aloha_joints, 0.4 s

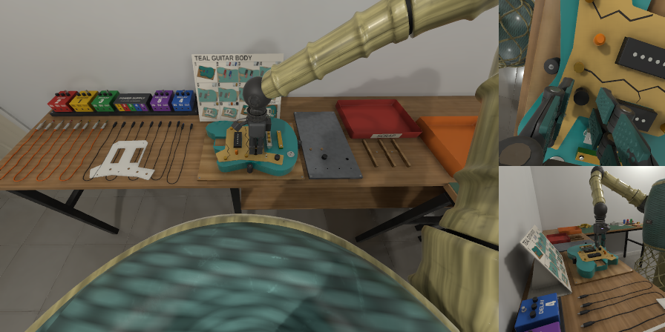R joints 125 16 50 118 -67 -52 -16, 587 39 105, 0 0 -100, 99 13 0, 32. Torso joints 648. Base. Head 7 55. Camera 122 8 635, 57 7 -82, 12 -99 0
[2.189, 0.279, 0.873, 2.057, -1.173, -0.911, -0.281, 0.29, 0.648, 0.000, 0.000, 0.000, 0.119, 0.960]

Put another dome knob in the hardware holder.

[2.171, 0.263, 0.849, 2.057, -1.199, -0.880, -0.265, 0.29, 0.648, 0.000, 0.000, 0.000, 0.119, 0.959]
